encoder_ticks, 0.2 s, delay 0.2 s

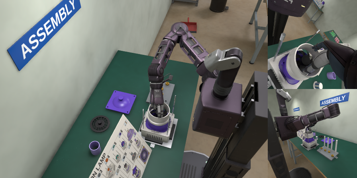R joints 114 45 -114 133 123 -42 -43, 300 -25 197, 0 3 -100, -37 93 3, 78, tips 13 -2 105, 20 89 104, 5 88 106, -8 34 55, -18 33 50. Torso joints 646. Base. Camera 169 662 1124, 24 -62 -74, -95 -32 -3
3340,2560,753,3563,3452,1575,1560,78,13,-2,105,20,89,104,5,88,106,-8,34,55,-18,33,50,646,0,0,2048

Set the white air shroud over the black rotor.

3327,2556,743,3564,3431,1585,1561,81,16,-29,94,20,88,104,4,119,92,-8,34,56,-17,33,50,646,0,0,2048
